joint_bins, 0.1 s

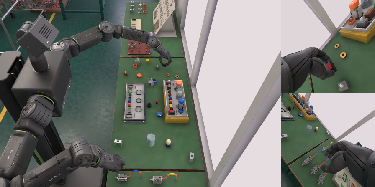R joints 122 103 -106 131 85 -70 16, 389 -361 193, 0 0 -100, 97 25 0, 28, tips 12 19 104, 20 59 106, 5 60 105, -8 34 55, -18 33 50. L joints 90 52 -109 51 116 -39 -22, 656 448 55, 0 -1 -100, -98 20 0, 23, tips 12 -22 104, 20 -58 105, 5 -58 105, -8 -35 48, -18 -34 43. Torso joints 718. Base. Camera 496 -786 1090, 0 68 -74, 100 1 1

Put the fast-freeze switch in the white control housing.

128 127 129 130 127 127 131 91 128 128 128 128 128 128 128 128 128 128 128 128 128 128 128 126 128 130 125 131 127 124 27 128 128 128 128 128 128 128 128 128 128 128 128 128 128 128 128 129 120 128
